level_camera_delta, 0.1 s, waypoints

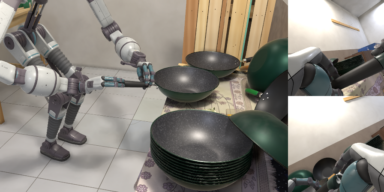R -115 668 1429, 93 19 32, 37 -48 -80, 44, tips 22 26 153, 30 90 155, 5 91 154. L 22 695 1481, 10 61 -79, -39 75 53, 23, tips 21 -37 153, 29 -80 155, 6 -81 154. Base. Camera 1347, 1 46 89, 100 -2 0

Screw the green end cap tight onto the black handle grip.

R499501503417482469499t500500500i500500500m500499500 L500500500500499500486t503480494i500515495m500505498 B501499500
